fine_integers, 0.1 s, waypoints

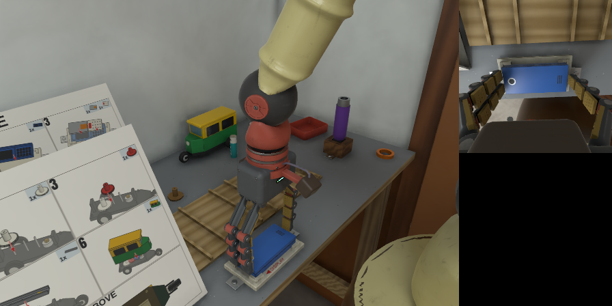R 314 138 34, 0 0 -100, 18 -98 0, 116. Camera -45 452 492, 72 -49 -49, -58 -82 -3
31360,13780,3420,31243,2783,-9,11584

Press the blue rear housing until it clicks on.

31361,13729,3490,31174,2774,43,12033
